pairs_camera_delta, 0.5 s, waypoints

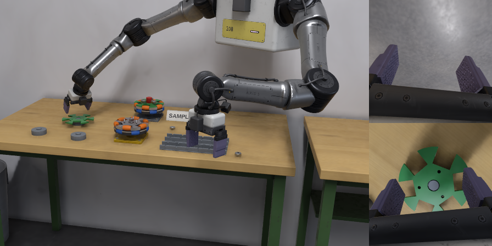R -503 -73 2035, -32 70 64, 80 -17 58, 94. L 58 66 1215, -2 95 31, 67 24 -70, 94. Base. Camera 645, 2 -95 -31

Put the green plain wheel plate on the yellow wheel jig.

R: position x=-1 y=+35 z=+12 rotation rx=+0.0 ry=-0.1 rz=+0.1 | L: position x=+0 y=+0 z=+0 | base forward=+0 left=+0 turn_left=+0.0
